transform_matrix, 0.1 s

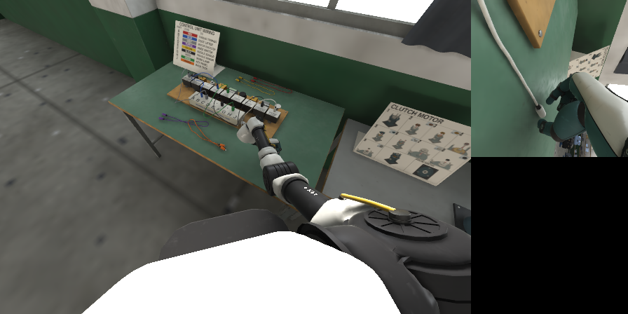R 457 -319 22, -62 -31 -72, 44 -90 1, 17, tips 15 25 124, 16 70 126, 6 44 74, -10 40 66, -21 39 59. Base. Head -12 57. Camera 65 -18 736, 52 -11 -85, -21 -98 0
matrix: 0.650 0.435 -0.623 0.457 0.309 -0.900 -0.306 -0.319 -0.694 0.007 -0.720 0.022; gripper: 0.017; thumb: 0.015 0.025 0.124; index: 0.016 0.070 0.126; middle: 0.006 0.044 0.074; ring: -0.010 0.040 0.066; little: -0.021 0.039 0.059
base: 0.000 0.000 0.000
head: -0.215 1.002

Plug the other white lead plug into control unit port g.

matrix: 0.647 0.436 -0.626 0.458 0.315 -0.900 -0.301 -0.319 -0.695 -0.003 -0.719 0.038; thumb: 0.015 0.024 0.124; index: 0.016 0.070 0.125; little: -0.021 0.040 0.060
